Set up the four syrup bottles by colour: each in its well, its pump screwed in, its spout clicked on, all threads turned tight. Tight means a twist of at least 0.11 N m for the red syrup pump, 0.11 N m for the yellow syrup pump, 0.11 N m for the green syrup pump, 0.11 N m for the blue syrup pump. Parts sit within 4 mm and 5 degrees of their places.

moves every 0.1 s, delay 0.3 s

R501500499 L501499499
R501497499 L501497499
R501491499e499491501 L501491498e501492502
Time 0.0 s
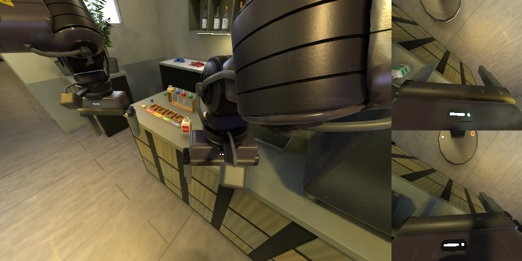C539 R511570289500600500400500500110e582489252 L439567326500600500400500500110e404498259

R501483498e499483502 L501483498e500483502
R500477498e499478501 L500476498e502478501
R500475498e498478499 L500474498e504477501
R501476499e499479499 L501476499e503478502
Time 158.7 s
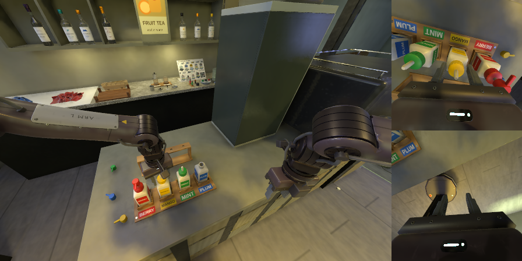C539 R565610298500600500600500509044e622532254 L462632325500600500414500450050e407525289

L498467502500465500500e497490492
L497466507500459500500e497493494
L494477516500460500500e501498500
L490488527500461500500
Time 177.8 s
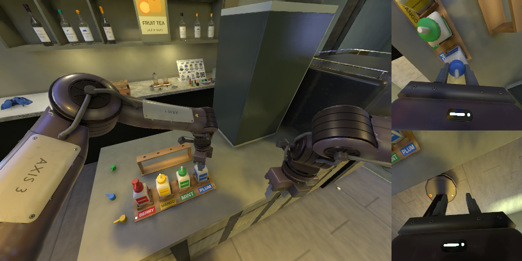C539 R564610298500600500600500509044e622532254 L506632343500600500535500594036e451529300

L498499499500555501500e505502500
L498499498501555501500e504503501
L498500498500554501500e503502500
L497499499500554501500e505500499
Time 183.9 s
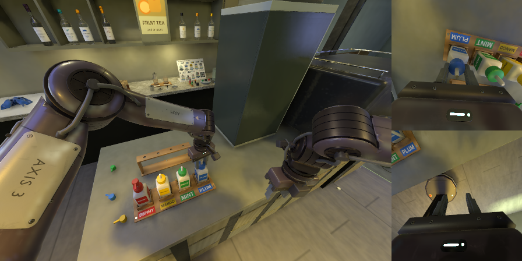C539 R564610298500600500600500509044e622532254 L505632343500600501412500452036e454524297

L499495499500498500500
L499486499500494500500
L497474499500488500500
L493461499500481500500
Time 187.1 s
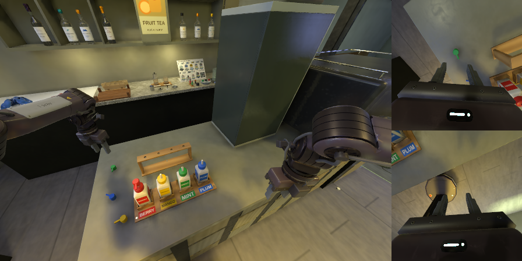C539 R565610298500600500600500509044e623532254 L382628360500600500600500490050e397541288

L501522498501489500500
L501512498500494500500
L501505499500497500500
hold
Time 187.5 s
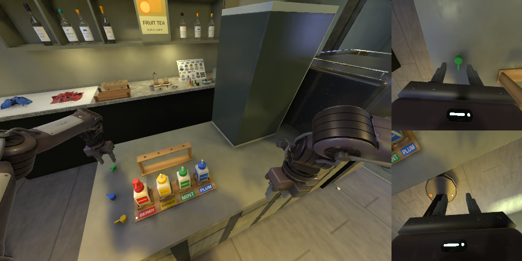C539 R565610298500600500600500509044e623532253 L381648360500600500597500524050e399554291

hold
hold
hold
hold
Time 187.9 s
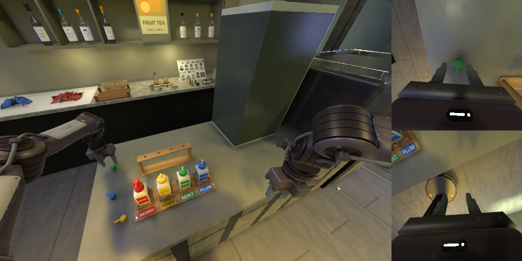C539 R565610298500600500600500509044e623532254 L380652360500600499595500530050e400558292

hold
L502499497
L503498497
hold
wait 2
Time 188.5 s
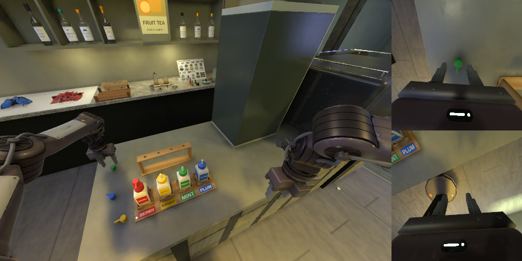C539 R565610298500600500600500509044e623532254 L381652360500600499595500530050e399557291

L502506498
L504512498
L504516498501499500500
L502518498
L501514498
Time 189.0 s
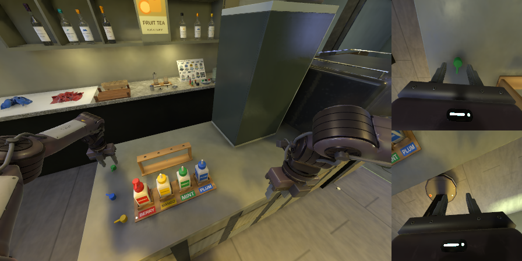C539 R565610298500600500600500509044e623532254 L381653360500600499595500530050e399558292

L501509498
hold
hold
L501499498500500500463
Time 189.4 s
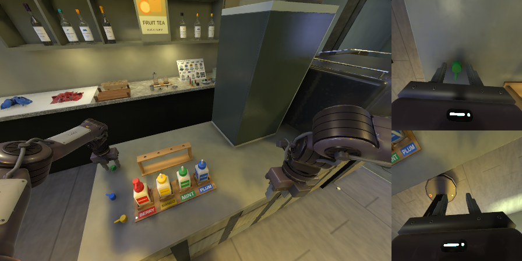C539 R565610298500600500600500509044e623532254 L382660360500600500595500531050e401562292

hold
hold
hold
hold
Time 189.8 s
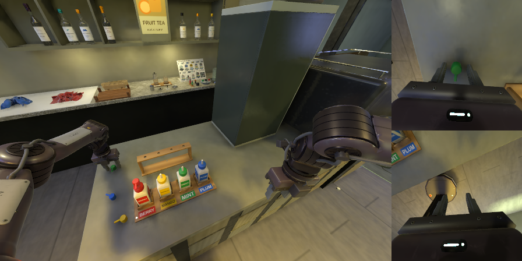C539 R565610298500600500600500509044e623532254 L382661360500600500595500531050e401563292

hold
hold
hold
L501489498
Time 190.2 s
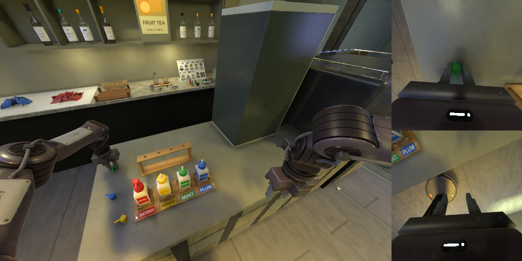C539 R565610298500600500600500509044e623532254 L382661360500600500595500531025e401563292

L502478497
L509467495500499500500
L520461493
L530461490500499500500
L538466488
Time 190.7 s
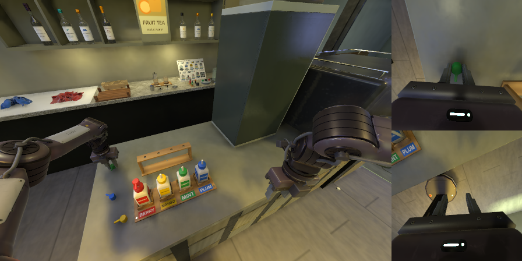C539 R565610298500600500600500509044e623532253 L383657360500600500595500531025e399560291

L542471488499499500500
L545475488e501486499
L547478488499499499500e504481500
L547480487e506483502
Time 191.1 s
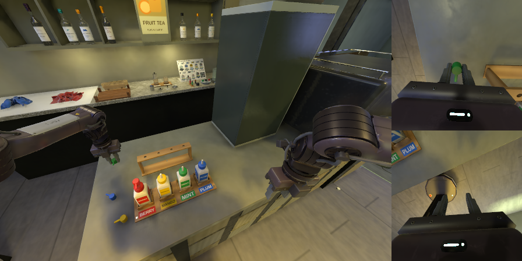C539 R565610298500600500600500509044e623532254 L395641357500600501595500532025e392550285

L548482486500499500500e509484504
L548484486500499500500e512484506
L548485486e515483508
L549486487500499499500e517486510
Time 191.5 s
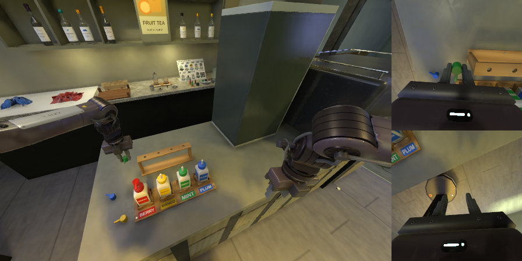C539 R565610298500600500600500509044e623532254 L415631352500600500594500533025e392543284

L549487487e520485510
L548487486500499500500e523485511
L548486486e524488512
L549486487e526487511
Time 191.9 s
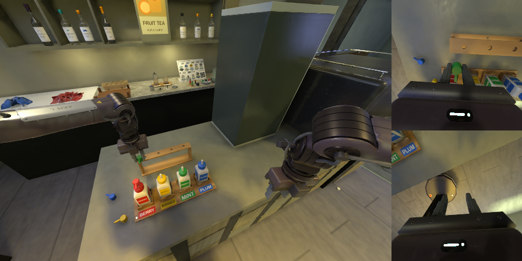C539 R565610298500600500600500509044e623532254 L436625347500600500594500535025e397535286

L548487486499499499500e529485510
L548487486e530488510
L547489487500499500500e530492510
L543490488e532489507
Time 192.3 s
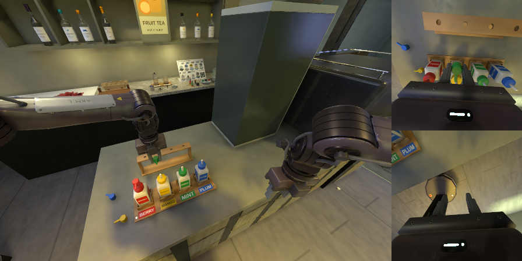C539 R565610298500600500600500509044e622532254 L458619341500600500593500536025e407529290

L532494491e526491505
L521499493e516497504
L509502496
L501502498
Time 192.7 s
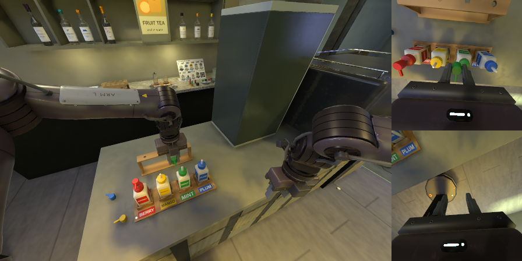C539 R564610298500600500600500509044e622532254 L478614336499600500593501537025e420523294

hold
hold
hold
hold
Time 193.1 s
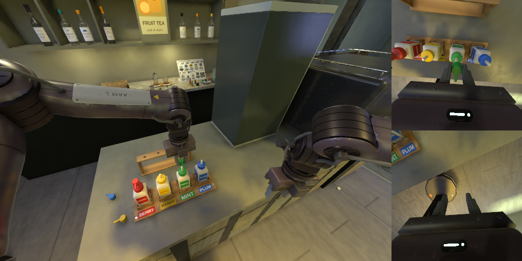C539 R564610298500600500600500509044e622532254 L484614334500600500593500537025e424522295

hold
hold
hold
hold
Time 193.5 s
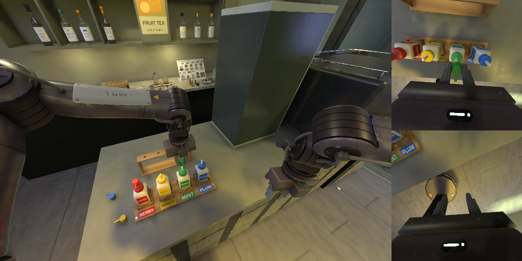C539 R564610298500600500600500509044e622532254 L484614334500600500593500537025e424522295

L498500499
L497500500
hold
L498500499
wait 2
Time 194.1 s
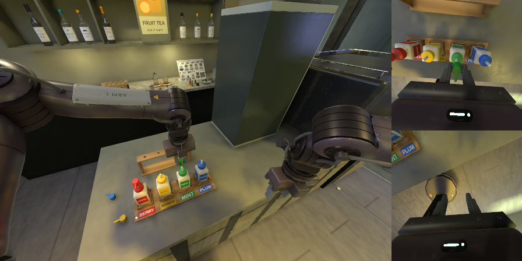C539 R564610298500600500600500509044e622532254 L484615334500600500593500537025e424522295

L500505498500499500500
L500510497500498500500
L499511497
L499509499
L499508499
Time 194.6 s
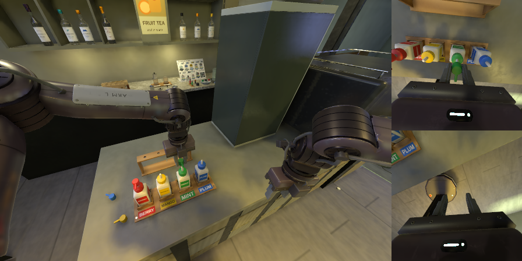C539 R564610298500600500600500509044e622532254 L484616334500600500593500538025e424523295

L499506499
hold
hold
hold
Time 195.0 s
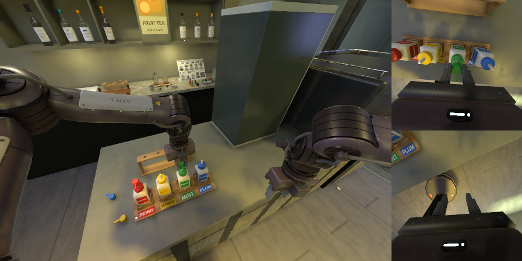C539 R564610298500600500600500509044e622532254 L484620334500600500592501539025e424526296

L499503498
L499507498
L498509499
L499510499
L498513499
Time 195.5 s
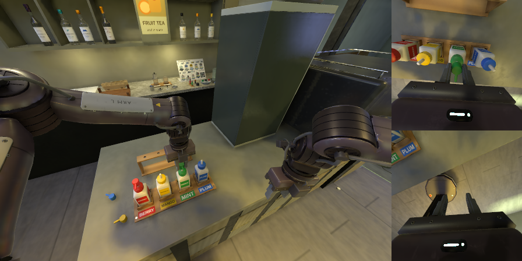C539 R564610298500600500600500509044e622532254 L484622334500600500592500539025e424526297

L497515499
hold
hold
L497509499
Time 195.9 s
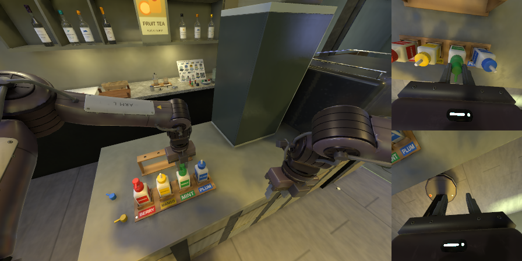C539 R564610299500600500600500509044e622532255 L484623335500600500592500539025e424528299

L497502499
L497499498
L498497498
L498497497
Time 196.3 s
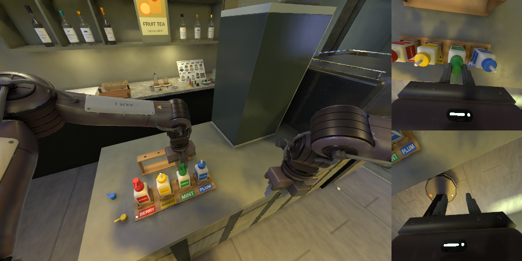C539 R564610299500600500600500509044e622532256 L484623335500600500592500539025e424528299

hold
hold
hold
hold
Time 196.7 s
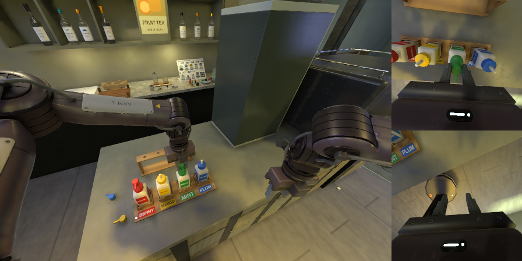C539 R564610298500600500600500509044e622532253 L484622334500600500592500539025e424527297

L498501499
L498502498500500500520
L498502498
hold
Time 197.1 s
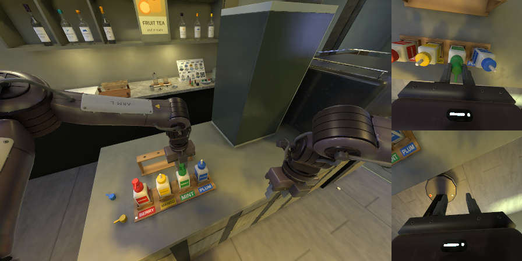C539 R564610298500600500600500509044e622532254 L484622334500600500592500539025e423527297

L499500499
hold
hold
L499498499
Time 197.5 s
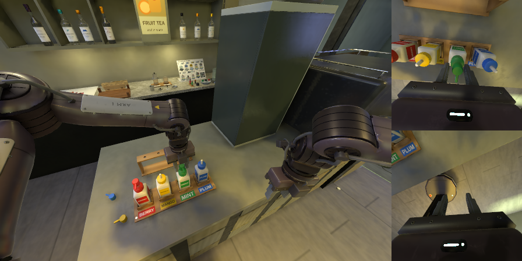C539 R564610298500600500600500509044e622532254 L484623334500600500592500539043e423527297

L499490498
L498479498500501500504
L496467497500508500500e500480490
L492460494500516500500
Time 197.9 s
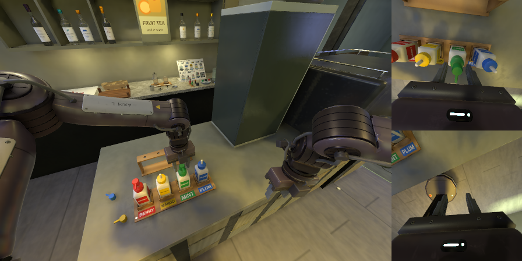C539 R564610298500600500600500509044e622532254 L484623334500600500592500539045e423527297

L481468487500521500500
L470481481500522500500
L460492477500521500500
L455498474500521500500
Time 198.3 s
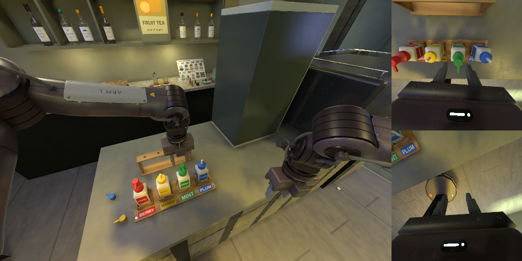C539 R564610298500600500600500509044e622532254 L482610333500600500596500527045e422519292

L455500472500521500500e462499473
L456500472500521500500e464501470
L456499472500521500500e464505468
L455499473499521500500e465510466
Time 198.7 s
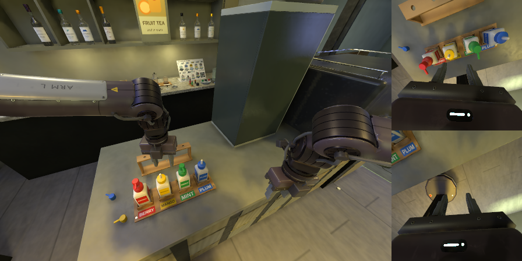C539 R564610298500600500600500509044e622532254 L467605324500600500600500494049e406516283

L455500473499521501500e467514466
L456500473499521501500e469518465
L460500475497520500500e473519468
L465502477494518498500e482516474
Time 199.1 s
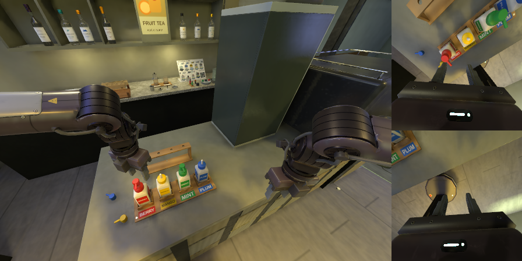C539 R565610298500600500600500509044e622532254 L447605312501600500593500463049e389518267

L474513481492518497500e490512486
L482526486492520497500e494511498
L488539492500522500500
L491548497509523501500e488532494
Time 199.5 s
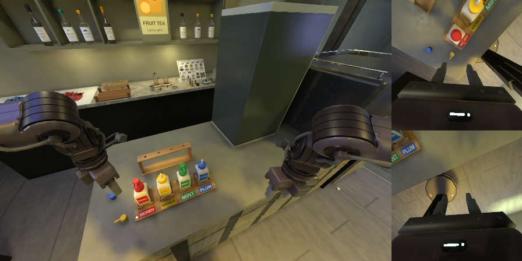C539 R565610299500600500600500509044e623532254 L430605302502600496577496437049e377527253

L494550498510523501500e489537496
L496549498506522501500e493530502
L498548498503521501500e497524507
L499546499501520500500e500520510
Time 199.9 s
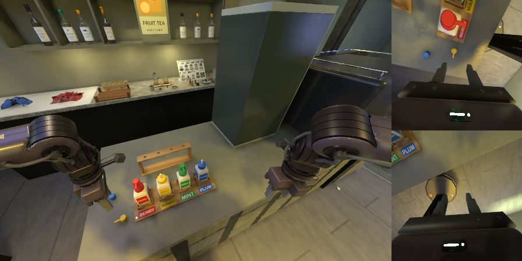C539 R565610299500600500600500509044e622532254 L423622298501600494552495415049e373537249

L500536499500516500500e501514510
L500525499501511500500e502510508
L500514498501506500500e501507504
L500507498501503500500e501505503
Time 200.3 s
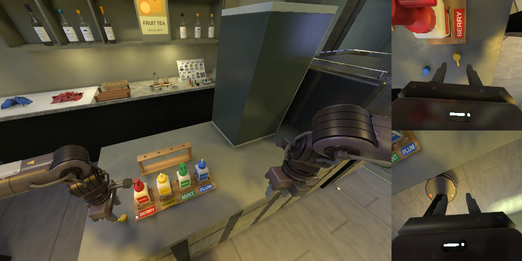C539 R565609299500600500600500509044e623532255 L422643298500600499522500402049e371548252

Le501503502
L500500499
hold
hold
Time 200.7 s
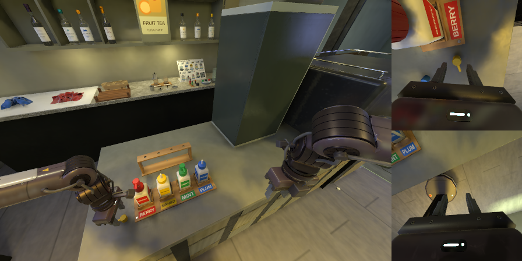C539 R565610298500600500600500509044e623532254 L422652297500600500510500401049e372552254

hold
hold
L502499499
hold
hold
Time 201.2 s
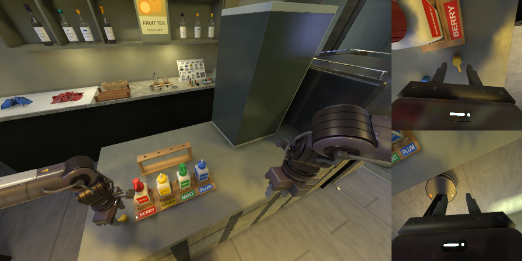C539 R565610299500600500600500509044e623532254 L422652297500600500510500401049e371552253

hold
L501506499
L502513499e501507506
L502517499500501500500e501512507
L501518499e502510506
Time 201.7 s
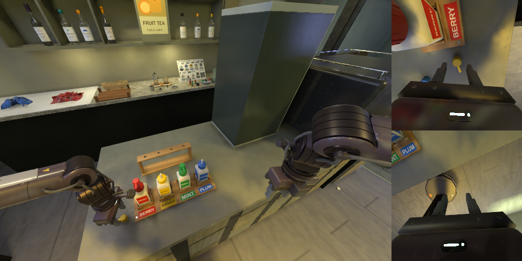C539 R565610299500600500600500509044e623532254 L423652297500600500510500401049e372552254

L501514500
L501509499
hold
L500500499
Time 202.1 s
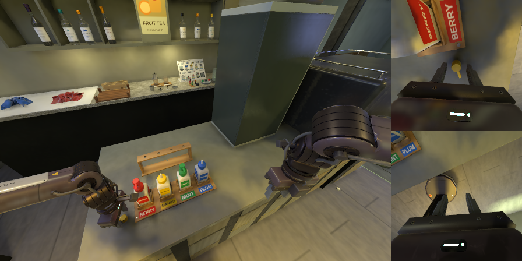C539 R565610299500600500600500509044e623532254 L424659297500600500509500400049e372556256

hold
L500500499500500500465
hold
L500499499
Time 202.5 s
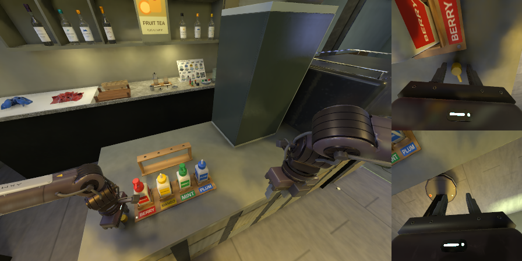C539 R565610299500600500600500509044e623532254 L424661298500600500509500400049e373557257

hold
hold
hold
hold
hold
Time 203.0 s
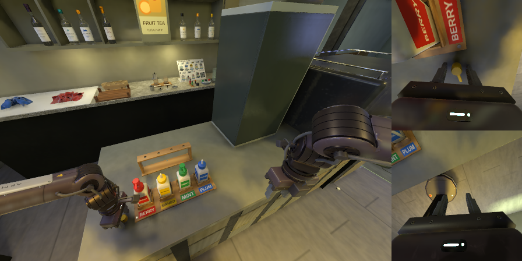C539 R565610299500600500600500509044e623532254 L424661298500600500509500400039e373557257

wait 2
L501489499500497500500
L503477498500493500500
L513467496500485500500
L526462494500477500500
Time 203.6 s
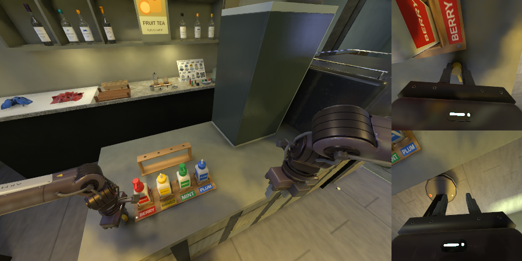C539 R565610299500600500600500509044e623532254 L424661298500600500509500400024e373557257

L538466493500473500500
L546473492499472500500
L550476496499472500500e527479547
L548475503500471500500e535467547
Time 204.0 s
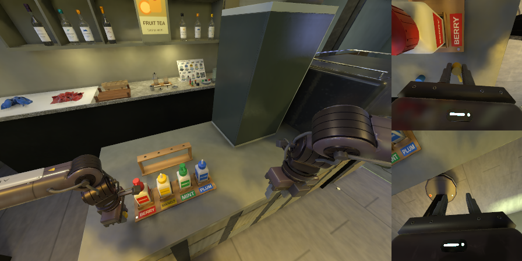C539 R565610299500600500600500509044e623532254 L430648297500600501531500405024e373554257

L540471514500469500500e536460536
L531468525500468499500e532461523
L520467535500470499500e527465513
L511467540500472500500e521474509
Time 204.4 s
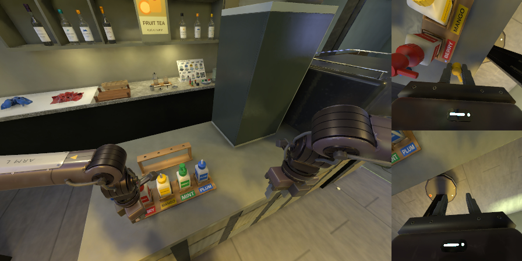C539 R565610299500600500600500509044e622532254 L450637296500600500568501427024e384545275

L507469542500473500500e520479507
L505473541500475500500e521480506
L503482532501480500500e517488506
L503491521501486500500e511496506
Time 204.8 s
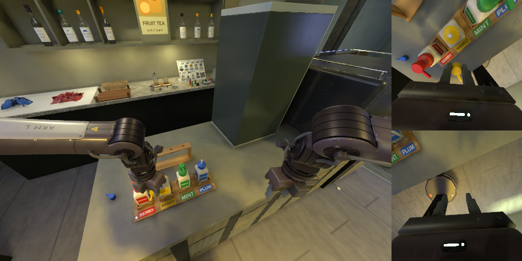C539 R564610298500600500600500509044e622532254 L460623310500600500593500464024e395530283

L501497510500492500500
L499500502
hold
hold
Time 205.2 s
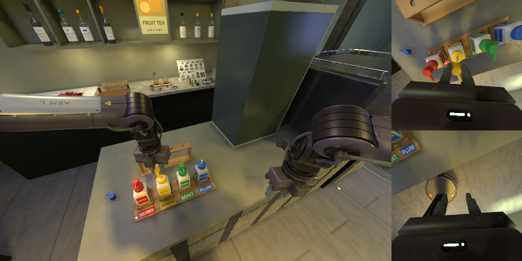C539 R565610298500600500600500509044e622532254 L462614324500600500600500495024e402523285

hold
hold
hold
hold
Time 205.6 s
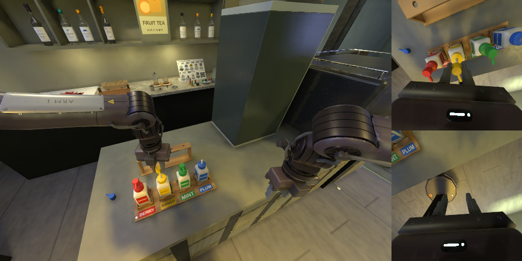C539 R565610298500600500600500509044e622532254 L462614325500600500600500497024e403524285

hold
L498500498
hold
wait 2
L499505499
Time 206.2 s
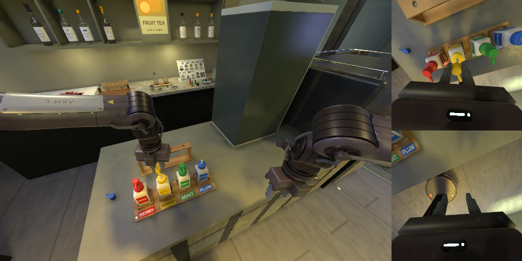C539 R565610298500600500600500509044e622532254 L462614325500600500600500497024e403524285

L499511499
L499512499
L500509499
L500507499
L499505499
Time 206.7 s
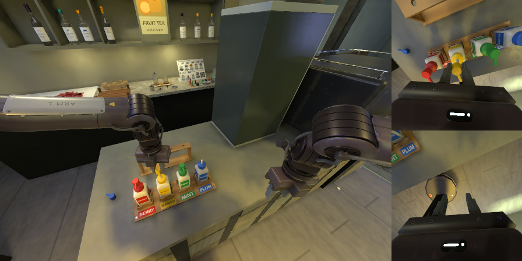C539 R565610298500600500600500509044e622532254 L462617325500600499600500497024e403525286

L499503499
hold
hold
hold
